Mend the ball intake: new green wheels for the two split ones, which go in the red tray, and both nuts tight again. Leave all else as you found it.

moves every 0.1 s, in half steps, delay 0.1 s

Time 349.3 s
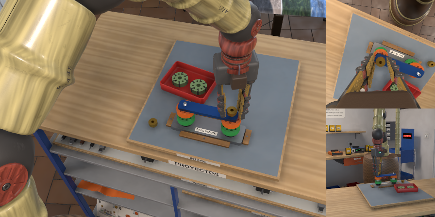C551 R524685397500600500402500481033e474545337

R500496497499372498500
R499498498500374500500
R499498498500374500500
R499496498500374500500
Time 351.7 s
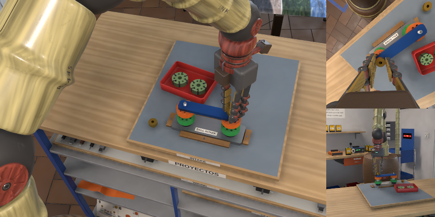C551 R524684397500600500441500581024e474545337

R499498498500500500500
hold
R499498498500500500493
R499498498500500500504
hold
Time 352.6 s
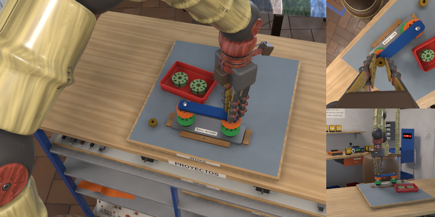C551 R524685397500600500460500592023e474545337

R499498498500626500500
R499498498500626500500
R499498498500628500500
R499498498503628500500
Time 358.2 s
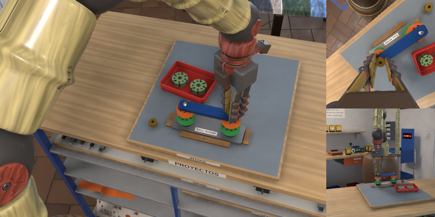C551 R524685397500600500441500581024e474545337

R498496497500502500493
hold
hold
R498496497500550500500
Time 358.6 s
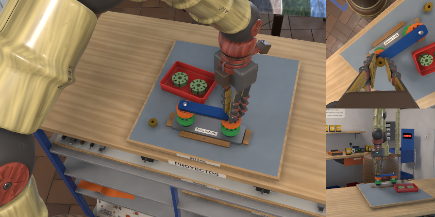C551 R524685397500600500441500581023e474545337

R498496497500598500500
R498496497500626500500
R498496497501628502500
R498496497501628502500
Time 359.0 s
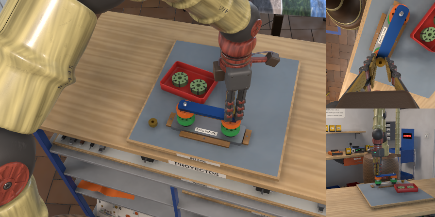C551 R524685397500600500503500600023e474545337

R498496497501628502500
R498496497500630500500
R499496498500630500500
R497496500500628500500
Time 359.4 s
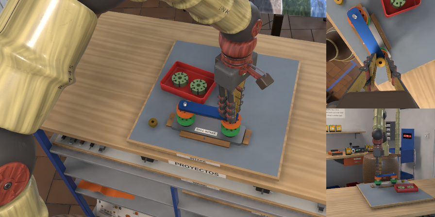C551 R524685397500600500580500561023e475545337

R497496500502628499500
R497496500503628500500
R497496500503628500500
R497496500501626502500
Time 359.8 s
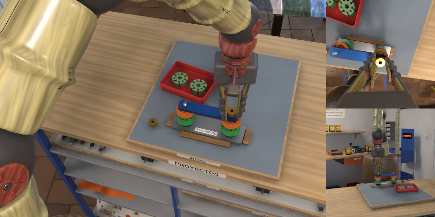C551 R524685397500600500597500475023e475545337

R497496500501626502500
R497496500501628502500
R497496500501628502500
R498496501503628500500
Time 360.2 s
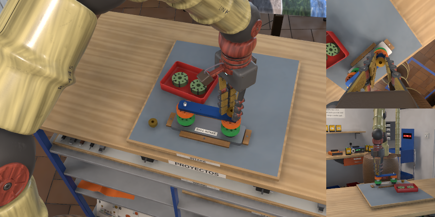C551 R524685397500600500541500409023e475545337

R500496500502626499500
R500496500502626499500
R500496500503628500500
R500496500503628500500
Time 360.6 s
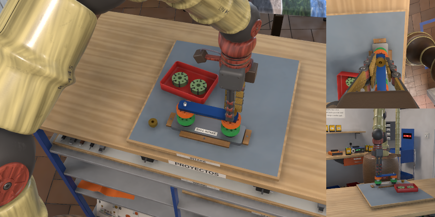C551 R524685397500600499455500411023e475545337

R500496500502628499500
R500496500502626499500
R499496498502626499510
R499496498502628499500
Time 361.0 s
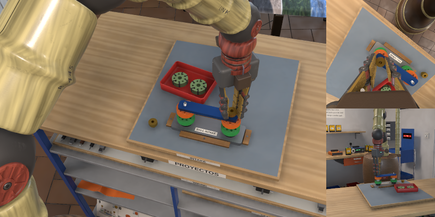C551 R524685397500600500402500479023e475545337

R499496498500620500500
R499496498500578500500
R499496498502524499500
R499498498502456499500
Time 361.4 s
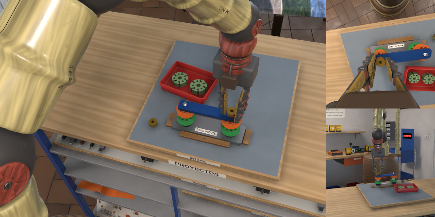C551 R524685397500600500411500545031e475545337

R498498497500406500500
R499498498499380498500
R499496498499376498500
R499496498500376500500
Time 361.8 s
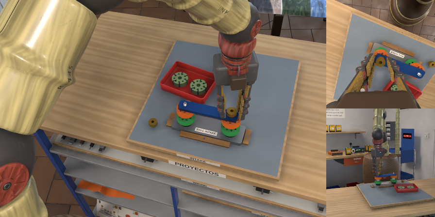C551 R524685397501600500402501482033e475545337

R499496496500376500500
R500498497500376500500
R499498498500374500500
R499496498499374498500
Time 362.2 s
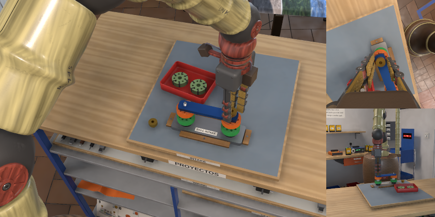C551 R524685397500600500450500413033e475545337

R499496498499376498500
R499496498500376500500
R499498498500376500500
R500498497500376500500
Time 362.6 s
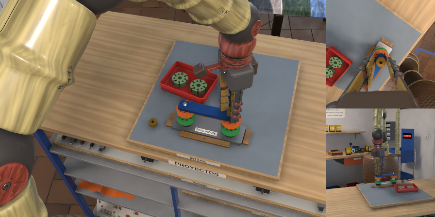C551 R524685397500600500535500406033e475545337

R498498497499376498500
R499496498499376498500
R499496498499374498500
R499496498500374500500
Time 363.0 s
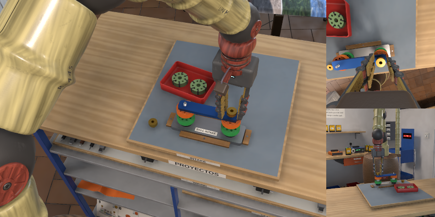C551 R524685397500600500594500467033e475545337

R499498498500376500482
R499496498500376500500
R499496498500384500500
R499496498500424500500
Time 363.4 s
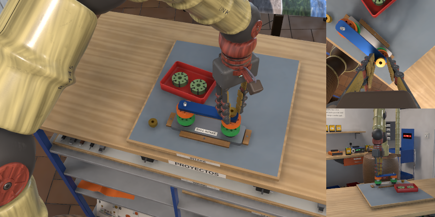C551 R524685397500600500586500551032e475545337

hold
hold
hold
hold
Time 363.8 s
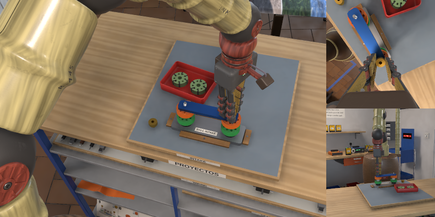C551 R524685397500600500572500569024e475545337

hold
R498498497500548500500
R498498497500598500490
R498498497500624500500
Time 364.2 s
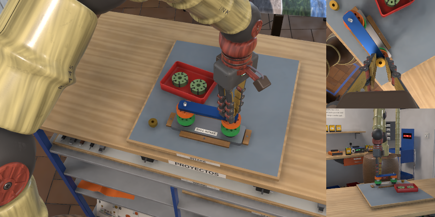C551 R524685397500600500585500553023e475545337

R498498497500626500500
R498498497500626500500
R498498497500626500500
R496498498500626500500
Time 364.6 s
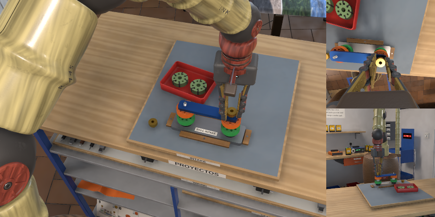C551 R524685397500600500595500468023e475545337

R496498498500628500500
R496498498500628500500
R497498500502626499500
R497498500502626499500
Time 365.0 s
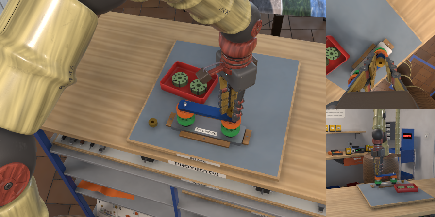C551 R524685397500600500534500406023e475545337

R497498500503626500500
R497498500501616502500
R497498500503604500500
R497498500503590500500
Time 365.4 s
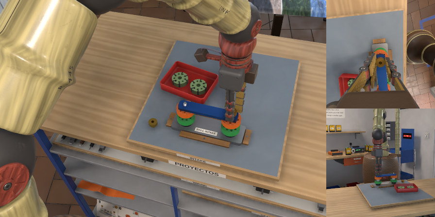C551 R524685397500600500453500412023e475545337

R497498500503580500500
R497498500500566500500
R497498500500556500500
R499498498500542500500
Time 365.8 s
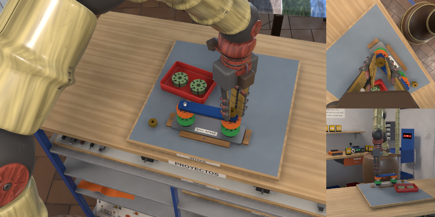C551 R524685397500600500415500447023e475545337

R499498498503532500500
hold
R499496498500508500500
hold
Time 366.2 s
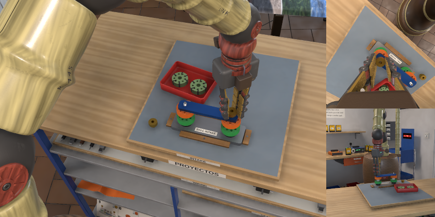C551 R524685397500600501407500463023e475545337

hold
R499496498500516500500
R499496498500532500500
R499496498500536500500
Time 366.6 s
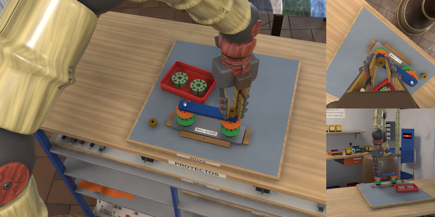C551 R524685397500600500405500469023e475545337

R499496498502530499500
R499496498502524499500
R499498498500520500500
hold
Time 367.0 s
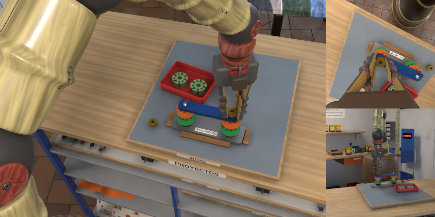C551 R524685397500600500401500487023e474545337

hold
hold
R500496497500502500517
hold
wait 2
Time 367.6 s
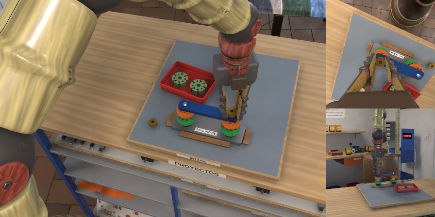C551 R524685397500600500400500490023e475545337

hold
hold
R499498498
hold
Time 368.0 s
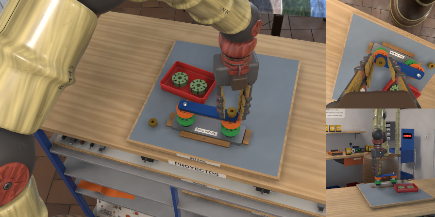C551 R524685397500600500400500491040e475545337

hold
hold
hold
R498470497
R493446498502496499500
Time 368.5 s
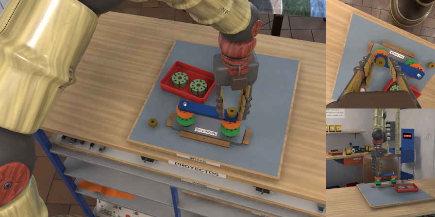C551 R524685397500600500400500491040e475545337

R474436505502478499500
R445450507500452500500
R415470517498420501500
R394490523498396501500
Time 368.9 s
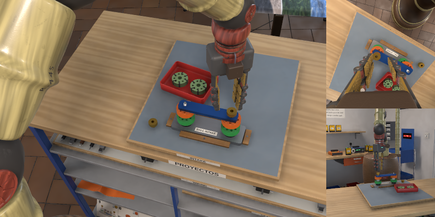C551 R519675398501600501403501476040e469540333

R384508526498386501500
R384520523500384500500
R389534520500382500500
R395544521501382502500
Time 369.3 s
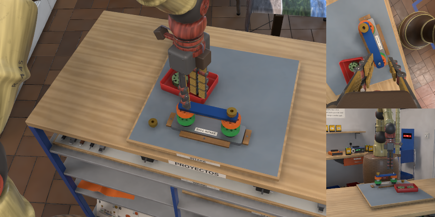C551 R497676402501600500447500415040e459537333

R403558519500382503500
R415568517498382501500
R436572512500382500500
R459568506501388502500
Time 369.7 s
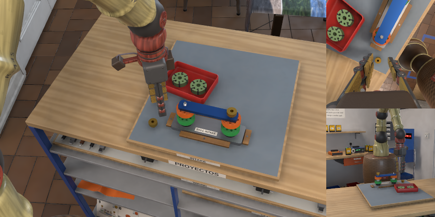C551 R477687406501600499527499404040e453541340

R481554502501406502500
R494538499501430502500
R499518498501462502500
hold
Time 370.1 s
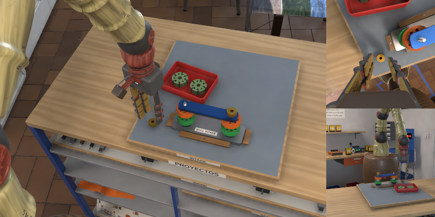C551 R471699407501600500581499441040e452546347

hold
R500496497500500500500
R500498497
R500510497
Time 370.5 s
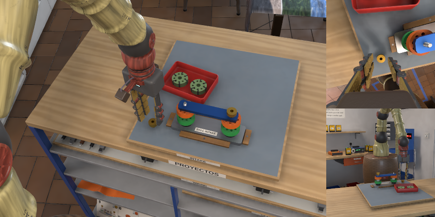C551 R471700407500600500584500446040e453547347

R500522497
R502528496
R502524496500500500478
R500514497
